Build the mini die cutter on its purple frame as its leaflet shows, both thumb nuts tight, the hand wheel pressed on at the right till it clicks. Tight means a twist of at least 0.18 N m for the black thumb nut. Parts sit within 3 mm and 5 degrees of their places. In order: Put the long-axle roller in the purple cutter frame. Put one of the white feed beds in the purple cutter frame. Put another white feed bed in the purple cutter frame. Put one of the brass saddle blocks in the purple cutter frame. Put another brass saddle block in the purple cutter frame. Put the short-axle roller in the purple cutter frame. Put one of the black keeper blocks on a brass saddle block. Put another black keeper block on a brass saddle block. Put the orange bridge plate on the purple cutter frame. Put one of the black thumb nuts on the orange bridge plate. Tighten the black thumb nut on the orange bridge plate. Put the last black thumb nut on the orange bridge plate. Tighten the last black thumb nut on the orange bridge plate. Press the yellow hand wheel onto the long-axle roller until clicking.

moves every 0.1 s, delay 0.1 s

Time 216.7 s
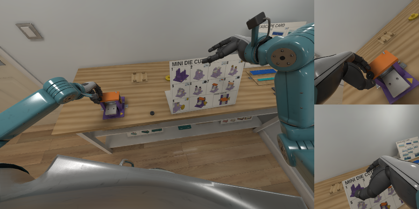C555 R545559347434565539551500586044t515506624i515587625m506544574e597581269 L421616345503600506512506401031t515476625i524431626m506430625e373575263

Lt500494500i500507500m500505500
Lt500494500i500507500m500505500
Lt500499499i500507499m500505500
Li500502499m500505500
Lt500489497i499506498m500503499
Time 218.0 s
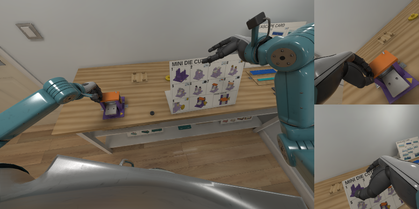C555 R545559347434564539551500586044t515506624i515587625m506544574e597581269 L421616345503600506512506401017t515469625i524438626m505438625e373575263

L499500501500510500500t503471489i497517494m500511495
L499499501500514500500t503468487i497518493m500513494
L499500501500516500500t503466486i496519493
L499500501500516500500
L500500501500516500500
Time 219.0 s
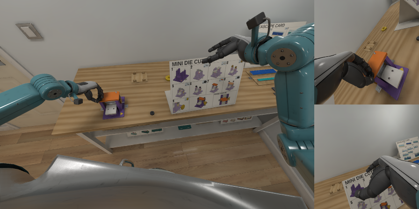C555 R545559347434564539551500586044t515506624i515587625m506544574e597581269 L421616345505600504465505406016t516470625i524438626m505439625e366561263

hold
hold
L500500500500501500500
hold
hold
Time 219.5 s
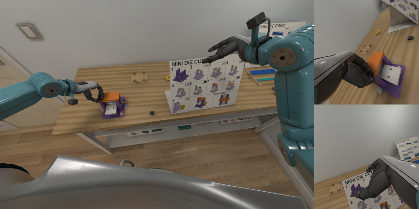C555 R545559347434565539551500586044t515506624i515587625m506544574e597581269 L421616345506600503455505411016t517470625i524438626m505439625e366559263

L500500501500507499500
L500500501500514499500t500466485
L500500501500517500500
L500500501501517500500
L500500500501517500500
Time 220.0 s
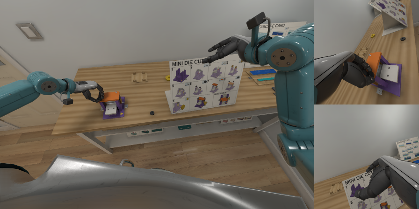C555 R545558347434565539551500586044t515506624i515587625m506544574e597581269 L421616345507600502444505418017t517470625i524438626m505439625e366558265

L501500501500517500500
L501500501500518500500t498467486i496521492
L501500500500518500500
L501500500500517500500
L501500500500516500500
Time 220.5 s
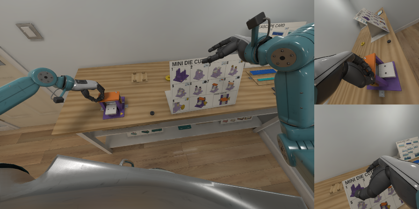C555 R545559347434565539551500586044t515506624i515587625m506544574e597581269 L421616345507600500419506441017t519469625i523437626m505439625e369563268

L501500500500511500500t495467486m501511495
hold
hold
hold
Lt496482495i499511497m500505498
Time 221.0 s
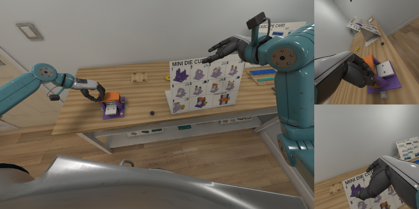C555 R545559347434565539551500586044t515506624i515587625m506544574e597581269 L421616345507600500411506454017t520470625i523437626m506440625e371566270

Lt500499500i499500500m499500500
Lt500501500i500499500m500499500
Lt500501500i500498500m500498500
Lt499501500i500498500m501497500
Lt499502500i500497500m500497500
Lt498507499i500493499m500491500
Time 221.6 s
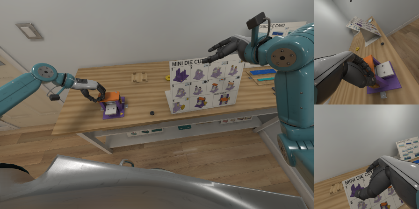C555 R545559347434565539551500586044t515506624i515587625m506544574e597581269 L421616345507600499411506454023t520473625i523434627m505437625e371566271

Lt496509499i501493499m501490500
Lt496505499i501495499m501494500
Lt497501500
hold
hold
hold
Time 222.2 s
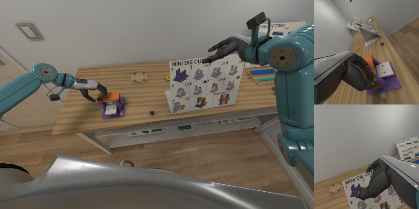C555 R545559347434565539551500586044t515506624i515587625m506544574e597581269 L421616345507600499411506454037t515479625i524427625m506428625e371566271

hold
L502488500500499500500t500503500i500497500m500496500
L506478499500498500500
L522480497500492501500i500498500
L538489494500486501500
L546496493500484501500
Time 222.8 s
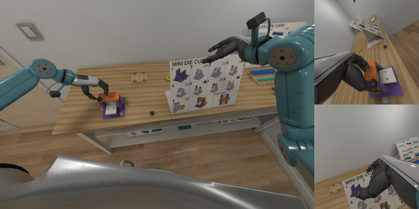C555 R545558347434565539551500586044t515506624i515587625m506544574e597581269 L425610345506600500414505450043t515482625i524425625m506424625e370563271

L548500493500484501500
L548505495499483501500
L547509497500482501500
L546513499500482501500
L545515500500483501500
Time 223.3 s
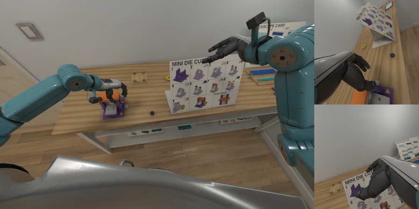C555 R545559347434565539551500586044t515506624i515587625m506544574e597581269 L452612341503600501435502424043t515482625i524425625m506424625e378573276

L544517500500483501500
L545517500500483501500
L545517500500483501500
L543518500500484501500
L536522499500487501500
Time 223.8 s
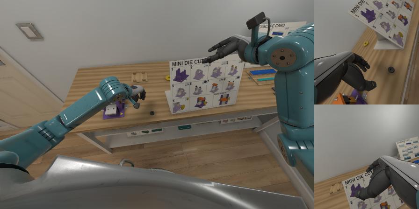C555 R545559347435565539551500586044t515506624i515587625m506544574e597581269 L476621340501600500462501407043t515482625i524425625m506424625e402592284

L528523499500490501500
L516520499
L506515499
L501509499500500500500
L500504500
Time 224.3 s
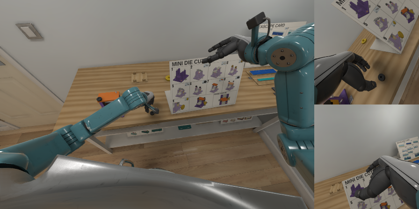C555 R545559347434565539551500586044t515506624i515587625m506544574e597581269 L487631340500600500474500403043t515482625i524425625m506424625e416599283

hold
L500500500
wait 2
L503506500
L505513499
L507519498
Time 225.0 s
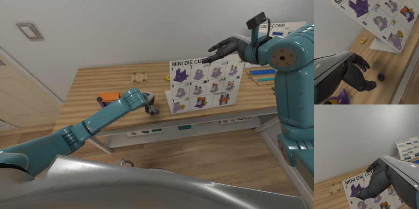C555 R545559347434565539551500586044t515506624i515587625m506544574e597581269 L487632340500600500474500403043t515482625i524425625m506424625e417600283

L507522498
L505522499
L503519500
L501513500
L500508499
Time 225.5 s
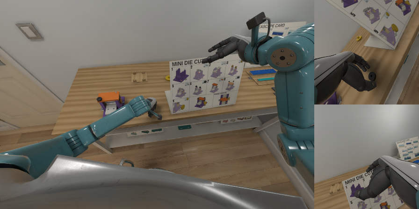C555 R545559347434565539551500586044t515506624i515587625m506544574e597581269 L490642339500600500474500403043t515482625i524425625m506424625e419602280

L500504499
L500502500
hold
hold
Lt500496500i500503500m500502500
Lt500493500i500505500m500504500
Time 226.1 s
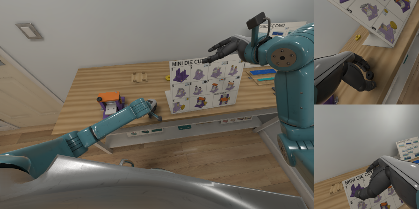C555 R545559347434565539551500586044t515506624i515587625m506544574e597581269 L490645339500600500474500403043t515482625i524425625m506424625e420602279

Li500505500m500504500
Lt500494500i500505500m500504500
Lt500495500i500505500m500504500
Lt500495500i500505500m500504500
Lt500495500i500505500m500504500
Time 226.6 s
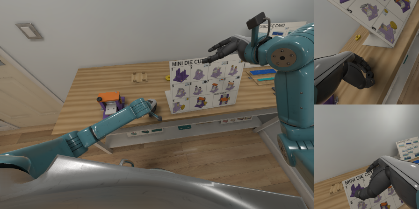C555 R545559347434565539551500586044t515506624i515587625m506544574e597581269 L490645339500600500474500403027t515473625i524433625m506430625e420602279

Lt500495500i500505500m500504500
Lt500500499i500501500m500504501
Lm500504500
Lt500498499i500502499m501500500
Lt500490498i499505499m500502499
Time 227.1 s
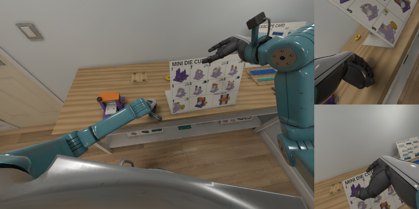C555 R545559347434565539551500586044t515506624i515587625m506544574e597581269 L490645339500600500474500403022t515472624i524435626m506435626e420602279

Lt501484496i499507498m500504498
Li499507498m499506497
Li499508498
hold
Lt502486496
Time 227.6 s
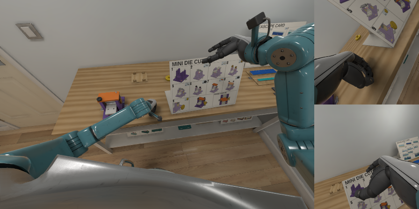C555 R545559347434565539551500586044t515506624i515587625m506544574e597581269 L490645339500600500474500403018t515469624i524436625m506435625e420602279

Li499508498
Lt502485496m500506498
L500498500
L500487500i498509497
L497476501500499499500t503484495
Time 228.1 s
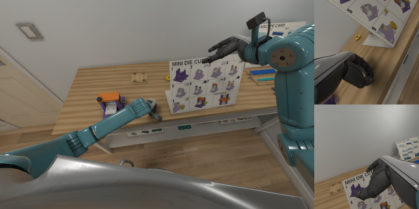C555 R545559347434565539551500586044t515506624i515587625m506544574e597581269 L490645339500600500474500403018t515469624i524437626m506435625e420602279

L488470504499498494500m500507498e484492505
L477469508498496489500e473490501
L469473511497494486500t503482494i498510497m500507497e467490495
L465478512497493485500e466490491
L461479513498492487500
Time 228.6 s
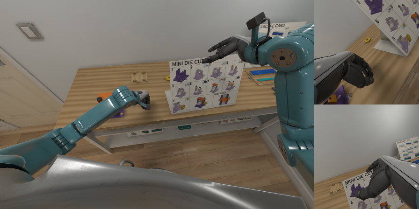C555 R545559347434564539551500586044t515506624i515587625m506544574e597581269 L480630343517599497481500402018t515469624i524437626m506436625e410599280

L459477514498491491500
L458476514499491496500
L459476514500491500500
L460476514500490505500
L462476514499491510500
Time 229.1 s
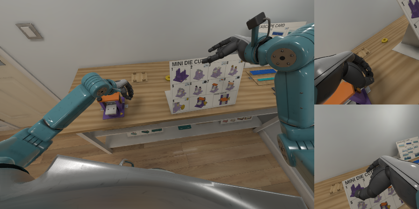C555 R545559347434564539551500586044t515506624i515587625m506544574e597581269 L459617350527596499497500400018t515469624i523436626m506436625e395591277

L466478513499492513500
L470483512499493515500
L476493509499494514500
L483503507499495511500
L490510504499498506500
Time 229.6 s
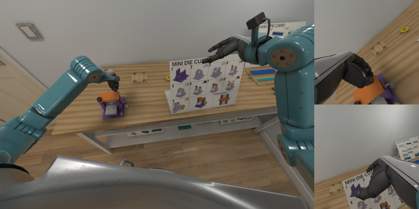C555 R545559347434565539551500586044t515506624i515587625m506544574e597581269 L442609357504600500511500401018t515469624i523436626m506436625e392584284

L497512501
L500509500500500501500
hold
hold
L500500500
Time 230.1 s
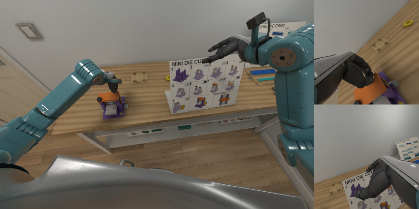C555 R545559347434565539551500586044t515506624i515587625m506544574e597581269 L440613358500600500512500401018t515469624i523436626m506436625e392585284

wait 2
L501501500
L501502500
L501504500
L500505500
L500505500
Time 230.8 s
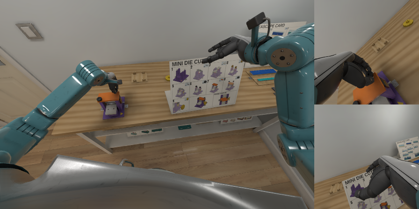C555 R545559347434565539551500586044t515506624i515587625m506544574e597581269 L441614358500600500512500401018t515469624i523436626m506436625e393585284

L500505500
L500505500
L500506500
L500504501
L500500500
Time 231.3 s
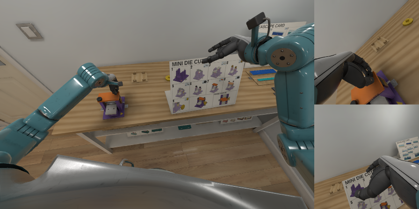C555 R545559347434564539551500586044t515506624i515587625m506544574e597581269 L441616358500600500512500401018t515469624i523437625m506436624e393586283

L500500501
hold
hold
hold
hold
L500501501501510500500
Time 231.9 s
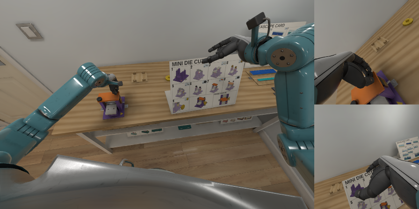C555 R545559347434564539551500586044t515506624i515587625m506544574e597581269 L441616358500600500512500401018t515469624i523437625m506436624e393586283

L500502501501521500500
L500502500500534500500
L500502500499544500500t501482495i499510497m500506499
L500502501499548500500
L500502501500549500500
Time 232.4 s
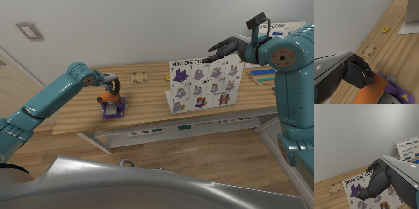C555 R545559347434564539551500586044t515506624i515587625m506544574e597581269 L441616358500600500466500406018t515469624i523437625m506436624e385579281

L500502501500549499500
L500502501500549499500t502481494m500505498
L500502501500549499500
L501502501500548500500
L501502500500540500500
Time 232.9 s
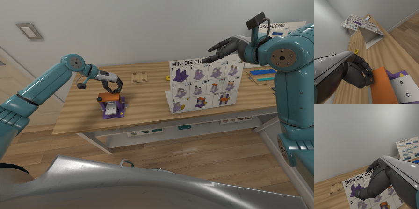C555 R545559347434565539551500586044t515506624i515587625m506544574e597581269 L440616358500600500406500467018t515470625i524438625m506437625e386573289

L501501500500529500500
L501499500500516500500
L501498500
L501498500
hold
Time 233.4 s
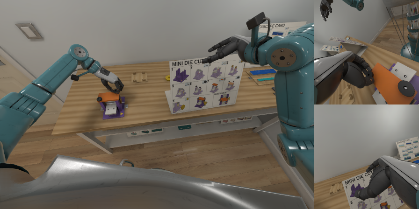C555 R545559347434565539551500586044t515506624i515587625m506544574e597581269 L440616358500600500401500510018t515470625i524438625m506437625e394572297

hold
Lt501490497i499505498m500503499
Lt500499500i500500501m500501500
Lt500501500i500499500m500499500
Lt500501500i500498500m500498500
Lt500501499i500498499m500497499
Lt500502500i500497500m500497500
Lt500507499i500492500m500492500
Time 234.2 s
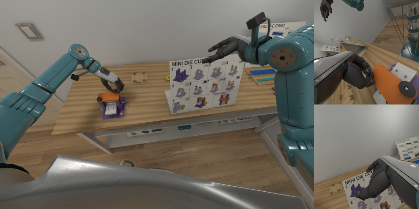C555 R545559347434565539551500586044t515506624i515587625m506544574e597581269 L440615358500600500401500511024t515473625i524435625m506434625e394572297

Lm500494501
L500500500t500504500
hold
hold
hold
L506501500497500497500
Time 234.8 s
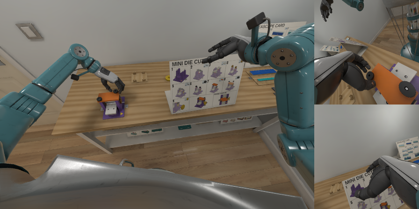C555 R545559347434565539551500586044t515506624i515587625m506544574e597581269 L441615358500600500401500511037t515479625i524428625m506428625e394572297

L511501501495500495500
L511501506497499496500
L511501510499497499500t500497500
L513501509500496500500t499494499
L515501504500496500500t499491499
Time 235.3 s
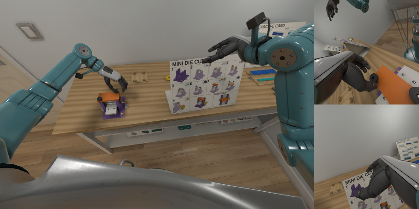C555 R545559347435565539551500586044t515506624i515587625m506544574e597581269 L445616360505600496400505508043t516485625i524428625m506428625e399572300

L515501498500496500500t500489499
L513501491500496499500t503488499
L507500487500496499500t506490499
L500500486499496500500
L494500489500496500500t504500500
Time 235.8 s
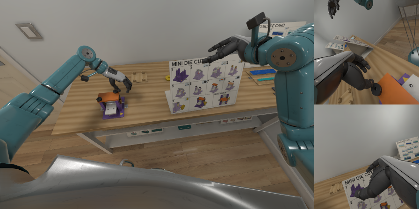C555 R545559347434564539551500586044t515506624i515587625m506544574e597581269 L451616357506600496400506501031t514473623i524428625m506428625e398574298

L489501492500496500500t503503500
L487501497500496500500t501505501
L485501503499496500500t500508501
L487501510500496500500t498510502
L490501515500496500500t495512502
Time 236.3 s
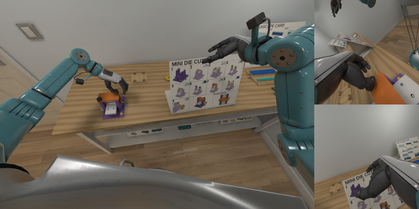C555 R545559347434564539551500586044t515506624i515587625m506544574e597581269 L445616356506600496400506493028t522470623i524428625m506428625e392575294

L497501517500496500500t491512502
L504501518501496500500t490510501
L511501514501496500500t489502500
L515500506501496500500t489494499
L516499499501496500500t492490499
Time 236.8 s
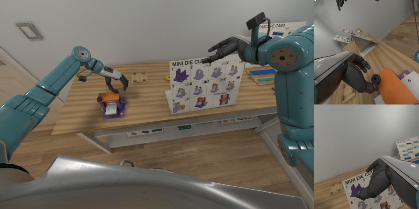C555 R545559347434565539551500586044t515506624i515587625m506544574e597581268 L446616362506600496401505485049t515491625i524428625m506428625e396574297

L514500493500497500500t497487499
L508500489500497499500t503487500
L502501487500496499500t506490500
L496500486499496500500t509493501
L490500489499496500500t510498501
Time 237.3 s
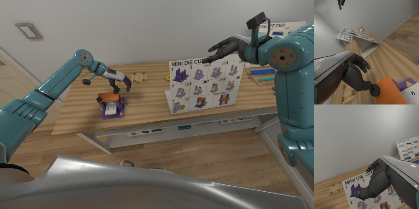C555 R545559347434564539551500586044t515506624i515587625m506544574e597581268 L450616358507600498402506479030t506472623i524428625m506428625e394576294

L485502496500495500500t510505501
L484503503500495500500t508509502
L485502508499495501500t505515503
L488501513500496501500t499519504
L493502516501496501500t494521504
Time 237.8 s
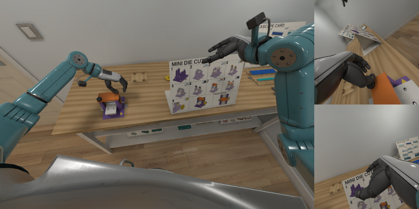C555 R545559347434564539551500586044t515506624i515587625m506544574e597581269 L445615358507600497404506471023t526465622i524428625m506428625e389575291

L498502518501496501500t492523503
L502503515501496501500t486524503
L505503511501496501500t482522502
L506503505501496501500t478518502
L505504499501497500500t476514501
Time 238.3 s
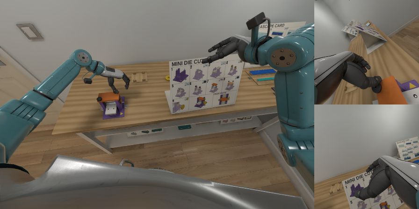C555 R545559347434564539551500586044t515506624i515587625m506544574e597581269 L449615362507600497407505464040t535483624i524428625m506428625e393576294

L501504494501497500500t475509500
L496505491501497500500t477505500
L490504492501497501500t477502498
L486503495501497500500t477500498
L483502500501497500500t480500497
